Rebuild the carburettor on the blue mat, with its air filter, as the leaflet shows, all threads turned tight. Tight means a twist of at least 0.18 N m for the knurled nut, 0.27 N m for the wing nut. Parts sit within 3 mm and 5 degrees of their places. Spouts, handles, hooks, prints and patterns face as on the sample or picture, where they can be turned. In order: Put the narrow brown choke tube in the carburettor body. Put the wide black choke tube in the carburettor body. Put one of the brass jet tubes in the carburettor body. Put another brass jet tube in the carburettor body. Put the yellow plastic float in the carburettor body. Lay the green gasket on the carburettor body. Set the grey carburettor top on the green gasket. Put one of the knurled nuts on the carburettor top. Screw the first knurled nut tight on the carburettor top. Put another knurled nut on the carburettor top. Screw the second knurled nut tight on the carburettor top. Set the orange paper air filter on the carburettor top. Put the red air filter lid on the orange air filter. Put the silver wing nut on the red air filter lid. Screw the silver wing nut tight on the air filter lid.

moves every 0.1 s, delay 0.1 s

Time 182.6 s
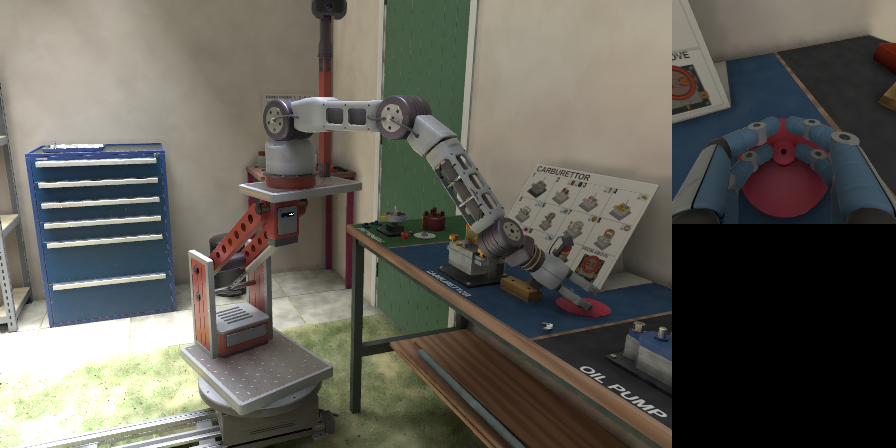C514 R647608521585552501502498400004t519489643i518509643m482520646r482479646e542513568

R500487500
hold
R500497500
hold
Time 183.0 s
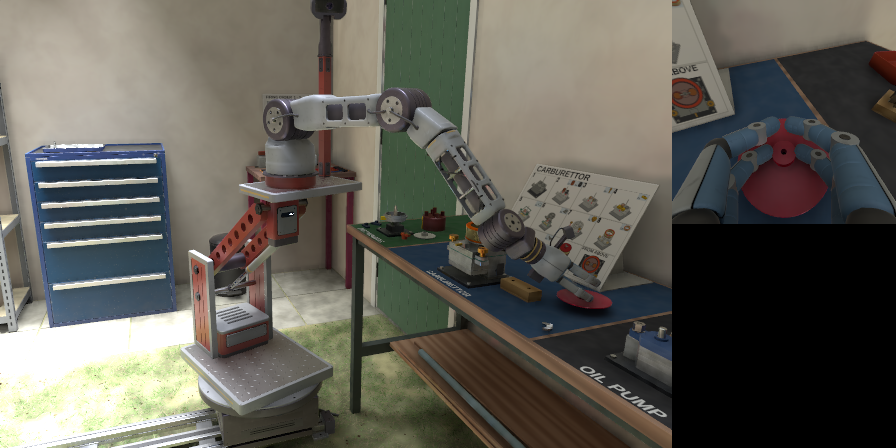C514 R647605521585552501502499400004t519489643i518509643m482520646r482479646e542510568

hold
hold
R493489509500499500500
R484477519500497500500
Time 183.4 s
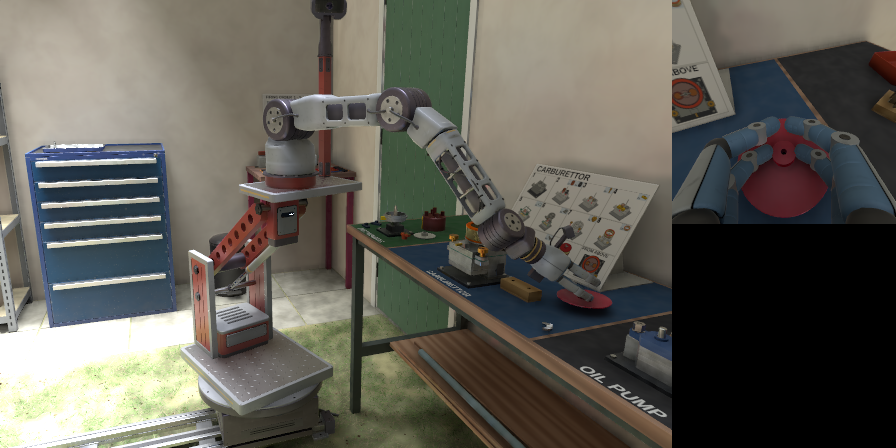C514 R646604522585552501502499400004t519489643i518509643m482520646r482479646e542507569

R478466527500495500500
R475465530500494500500
R473461533500494500500
R473460532500494500500
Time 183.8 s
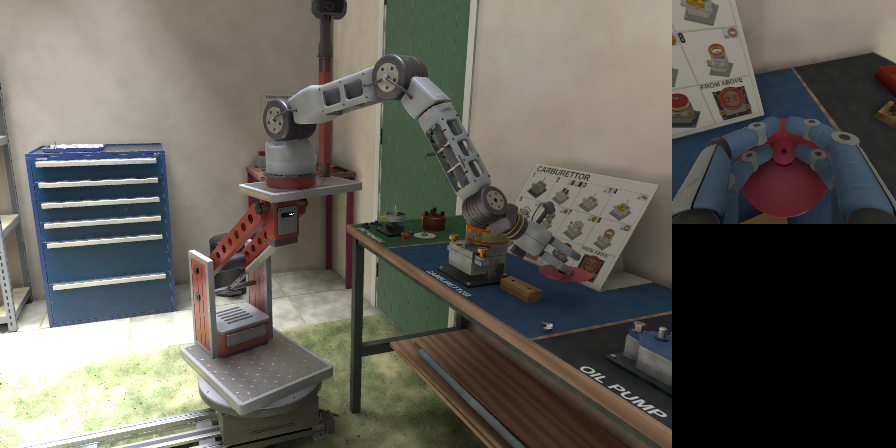C514 R635589534585552507509498400004t519489643i518509643m482520646r482479646e538485572

R473459531500494500500
R473459531501495500500
R473460533501494500500
R472465534500494501500
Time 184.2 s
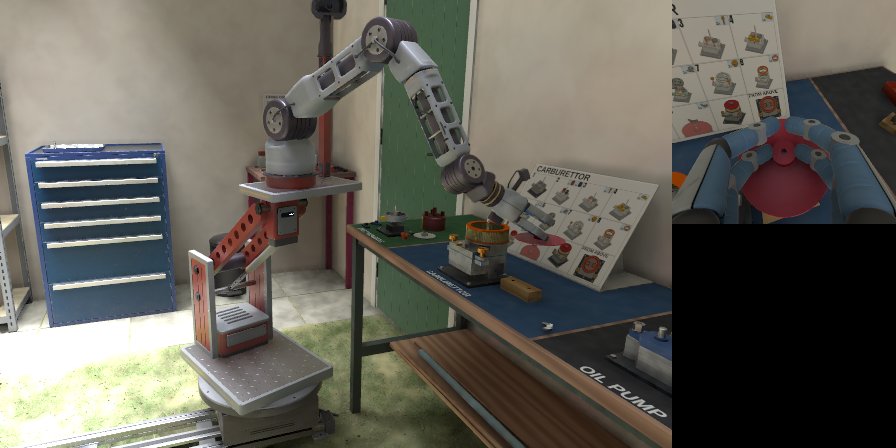C514 R624572547585551513516498401004t519489643i518509643m482520646r482479646e530464578

R470475539500494501500
R469486544501493500500
R470498546501493500500
R473505544501494500500
